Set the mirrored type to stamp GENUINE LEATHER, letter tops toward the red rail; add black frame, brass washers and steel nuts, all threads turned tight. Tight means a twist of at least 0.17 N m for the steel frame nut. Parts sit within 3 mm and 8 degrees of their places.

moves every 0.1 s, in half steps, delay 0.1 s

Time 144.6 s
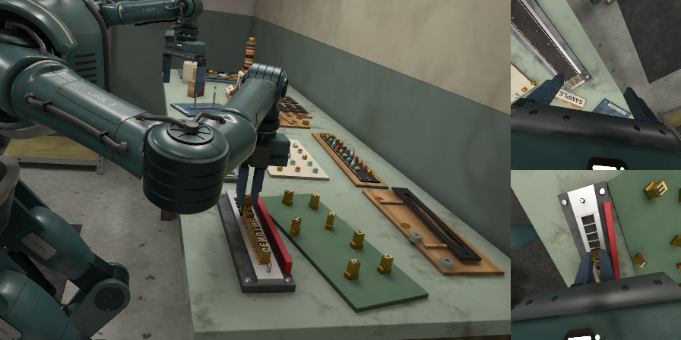C522 R510586434500600500598500521013e488544363 L458567570500600500416500555110e388530590

R501512498
R499510497
R498508499
hold
hold
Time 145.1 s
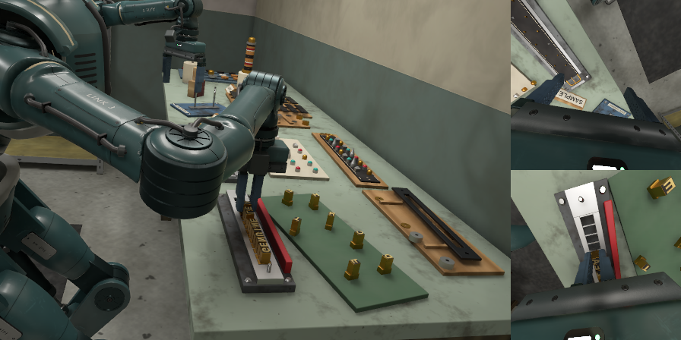C522 R510589434500600500598500521013e488545363 L458567570500600500416500555110e388530590

hold
R500504500
R500506500500500500510
R500506500500500500509
R500502500
hold
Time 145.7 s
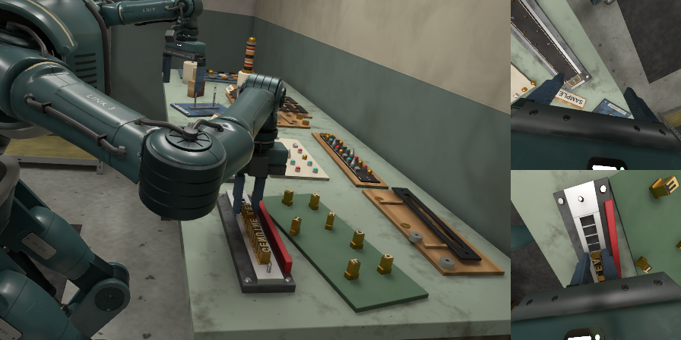C522 R510590434500600500598500521022e488545363 L458567570500600500416500555110e388530590

R500498500
R500490500
R500482500500502500500
R504474500500510500500
R509468499500522500500
